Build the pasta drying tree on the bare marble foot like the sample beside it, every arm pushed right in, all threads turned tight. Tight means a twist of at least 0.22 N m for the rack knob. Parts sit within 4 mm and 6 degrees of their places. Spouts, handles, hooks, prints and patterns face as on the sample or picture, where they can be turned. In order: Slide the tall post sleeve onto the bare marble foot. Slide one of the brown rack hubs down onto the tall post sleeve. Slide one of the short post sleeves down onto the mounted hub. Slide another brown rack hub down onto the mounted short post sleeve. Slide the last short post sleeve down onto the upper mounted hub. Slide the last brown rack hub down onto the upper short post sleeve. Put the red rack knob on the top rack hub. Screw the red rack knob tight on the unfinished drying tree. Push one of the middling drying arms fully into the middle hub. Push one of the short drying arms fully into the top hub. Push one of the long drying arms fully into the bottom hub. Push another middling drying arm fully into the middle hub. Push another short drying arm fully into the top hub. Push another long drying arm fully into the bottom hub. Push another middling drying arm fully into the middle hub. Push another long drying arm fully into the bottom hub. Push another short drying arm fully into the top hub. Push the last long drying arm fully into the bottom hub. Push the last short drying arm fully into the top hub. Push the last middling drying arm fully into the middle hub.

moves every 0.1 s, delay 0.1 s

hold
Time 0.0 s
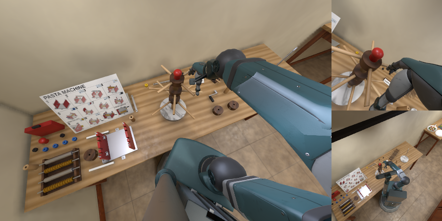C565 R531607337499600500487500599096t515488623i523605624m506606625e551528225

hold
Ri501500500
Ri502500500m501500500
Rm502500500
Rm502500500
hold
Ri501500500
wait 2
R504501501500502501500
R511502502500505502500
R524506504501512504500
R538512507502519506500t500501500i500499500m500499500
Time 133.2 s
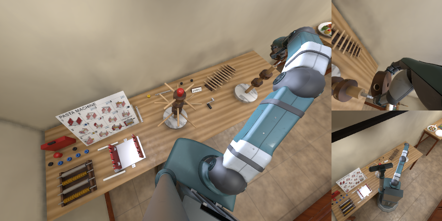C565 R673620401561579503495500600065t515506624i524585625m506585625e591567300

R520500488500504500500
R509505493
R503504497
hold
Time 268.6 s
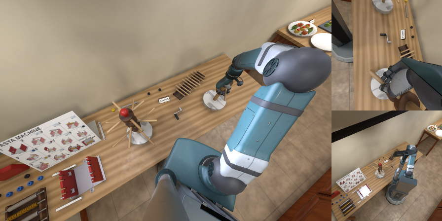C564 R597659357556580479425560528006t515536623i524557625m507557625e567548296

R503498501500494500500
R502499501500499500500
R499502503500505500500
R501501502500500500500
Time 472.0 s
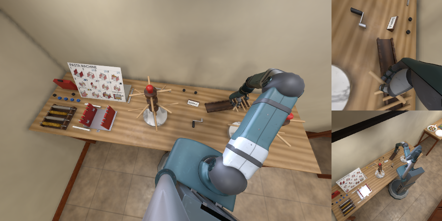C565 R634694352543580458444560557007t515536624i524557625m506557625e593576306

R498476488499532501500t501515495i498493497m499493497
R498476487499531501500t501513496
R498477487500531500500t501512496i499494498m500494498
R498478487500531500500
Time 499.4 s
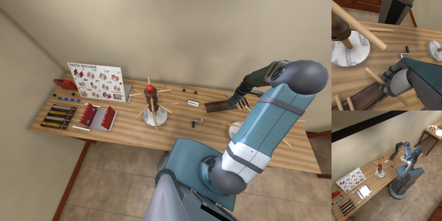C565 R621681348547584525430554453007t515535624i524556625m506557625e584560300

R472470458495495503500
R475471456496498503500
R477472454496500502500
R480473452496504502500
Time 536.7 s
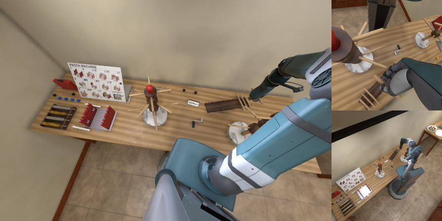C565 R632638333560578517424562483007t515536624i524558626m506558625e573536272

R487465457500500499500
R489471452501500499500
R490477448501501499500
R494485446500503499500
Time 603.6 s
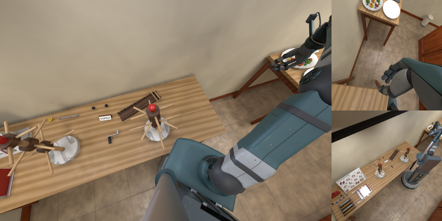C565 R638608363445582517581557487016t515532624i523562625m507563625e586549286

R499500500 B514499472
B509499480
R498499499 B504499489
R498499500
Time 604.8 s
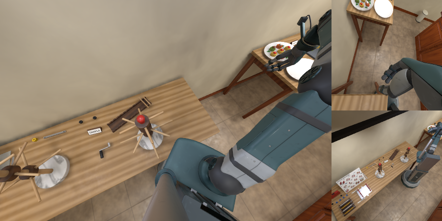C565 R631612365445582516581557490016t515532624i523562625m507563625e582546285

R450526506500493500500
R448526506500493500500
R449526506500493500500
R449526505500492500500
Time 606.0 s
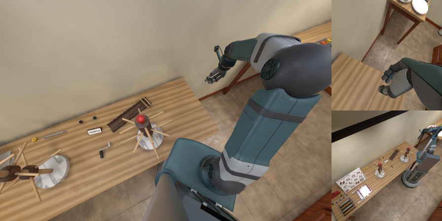C565 R564647372442581496579557520016t515532624i523562625m507563625e558542290

R449528505501492500500
R450528505500492500500
R449528505500491500500
R449528506501492500500
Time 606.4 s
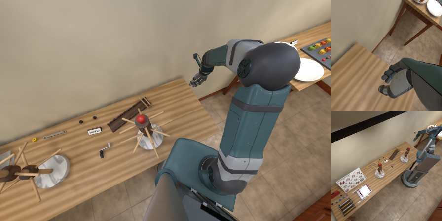C565 R542659374443581488576558530016t515532624i523562625m507563625e550547297

R449527506501492500500
R448527505500492500500
R448527505500492500500
R448526505501493500500
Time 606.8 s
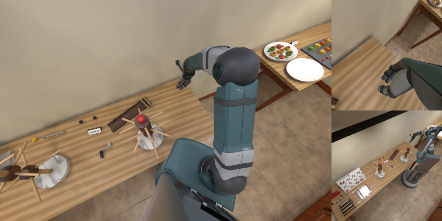C565 R519671376445581481571558540016t515532624i523562625m507563625e539555305

R448525505501493501500
R448525505501493500500
R448525505501493500500
R448525505501494501500
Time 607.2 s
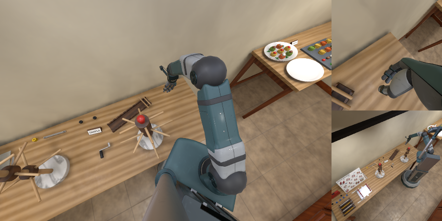C565 R496683379447581475566558548016t515532624i523562625m507563625e527566311

R448525504501494501500
R448524504500494500500
R449524504500495500500
R454524503501496501500
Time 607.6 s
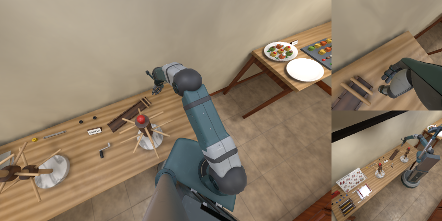C565 R473694381449581470560558554016t515532624i523562625m507563625e515582314

R464522502501496501500
R478517501
R490511500
R497505500
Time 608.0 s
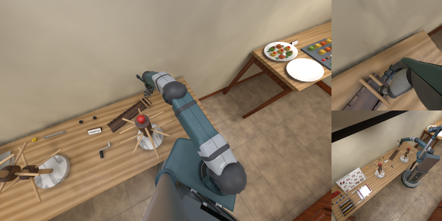C565 R457704381451581467557558558016t515532624i523562625m507563625e507597314

hold
hold
hold
hold
R500504501500499500500
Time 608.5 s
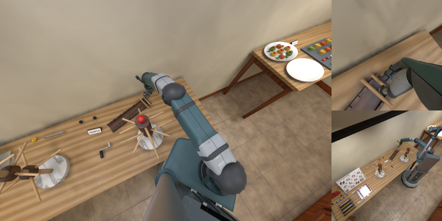C565 R456705382451581467557558558016t515532624i523562625m507563625e506599314

R500508501
R499511501
R499513500
R499513500
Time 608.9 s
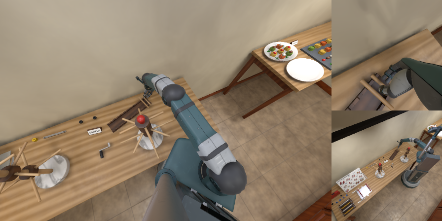C565 R456708382451581467556558559016t515532624i523562625m507563625e506602315

R499513500
R498513499
R497512498500499500500
R497508498
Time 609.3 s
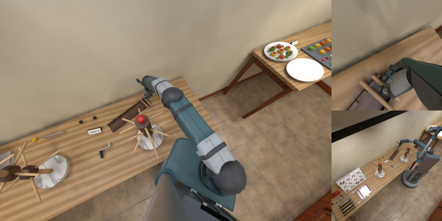C565 R455714382451581467556558558016t515532624i523562625m507563625e505608315

R498504498
hold
R500500500
Rt500505500i501497500m500495500
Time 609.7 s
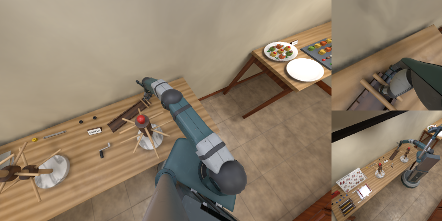C565 R454716381451581466556558559016t515532624i523562625m507563625e505610315

hold
Rm500495500
Rt499500500m500495500
Rt500504499i499499500m499498499
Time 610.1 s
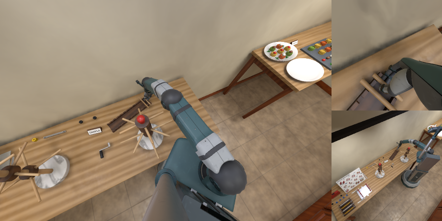C565 R454717381451581466556558559010t515534625i524560625m507559626e505610315

Rt501512496i499496499m499496497
Rt502519493i498493498m499494496
Rt502518493m500492496
Ri499492497
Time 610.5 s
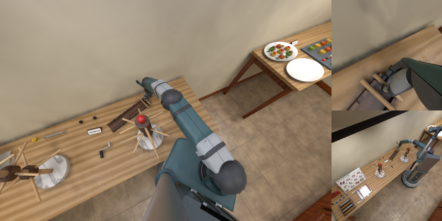C565 R454716381451581467556558559007t516537624i524559625m506558625e505610315

Rt501516494i499492497
Rm499491496
hold
hold
R501493500
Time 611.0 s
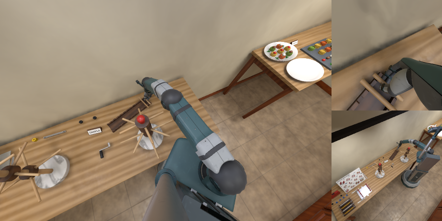C565 R454716381451581466556558559007t516537624i524559625m507558625e505610315

R503485498500501500500
R507473491500504500500
R510462484500506501500
R508456476499506500500
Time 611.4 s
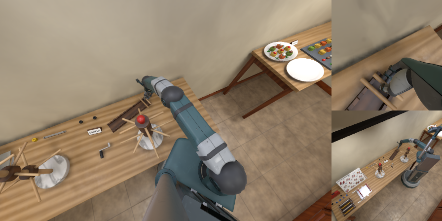C565 R456710379450580468557558557007t515537624i524559625m507558625e505601314

R504454470498506500500
R499454467499505500500
R496455466499503500500
R494456466499503500500
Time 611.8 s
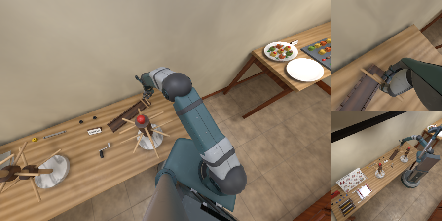C565 R457690368446580472562559552007t515537624i524559625m507558625e507576306

R494456466498503500500
R496455466498503500500
R498455466499503500500
R500454467499503500500
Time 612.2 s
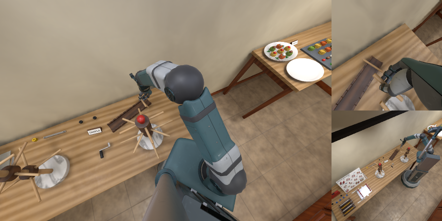C565 R455671353444579474564560548007t515537624i524559625m507558625e510557294

R500453468498504500500
R499454468498503500500
R497454469499502500500
R497459471499502500500
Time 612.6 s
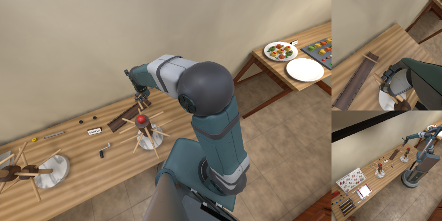C565 R455651339442578477566561543007t515537624i524559625m507558625e516543280

R497467474
R498479481499500499500
R500490488
hold
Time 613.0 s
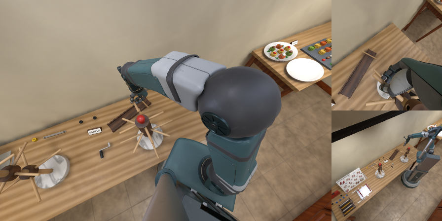C565 R454636329442578477567562541007t515537624i524559625m507558625e522536270

hold
hold
R501500498500500500500
R502500496
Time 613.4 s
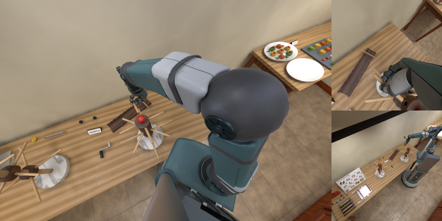C565 R454636327442578477567562541007t515537624i524559625m507558625e522535269

R503501494
R503501493
R502501494
R502501496
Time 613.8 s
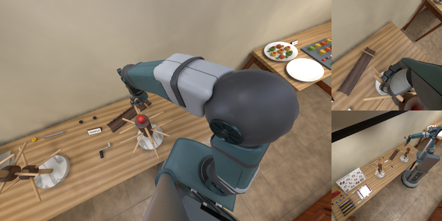C565 R455636324442578477567562541007t515537624i524559625m507558625e523534267

R501500498
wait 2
R501501500
R501503499
R501503499
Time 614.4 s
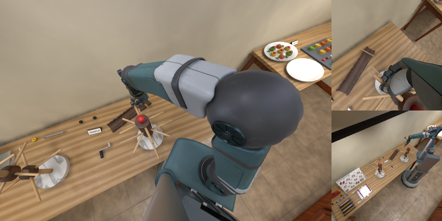C565 R456636324442578477567562541007t515537624i524559625m507558625e524534266

R501501499
R501501498
R501501498
R501501498
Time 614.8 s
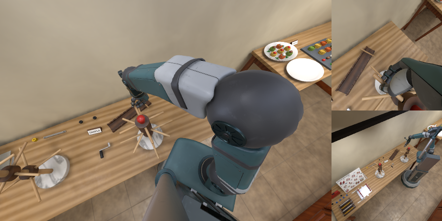C565 R456637323442578477567562541007t515537624i524559625m507558625e524534266

R502500498
R502499498
hold
R501499498
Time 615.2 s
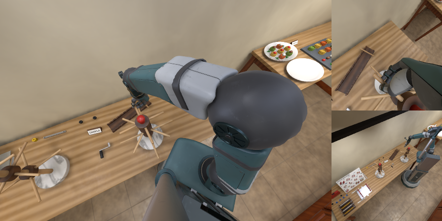C565 R457637322442578477567562541007t516537624i524559625m507558625e524534266

hold
hold
hold
R499499498499495499500t501520492i498490496m499490495
R498498498498491497500t501522491i498489496m499489495
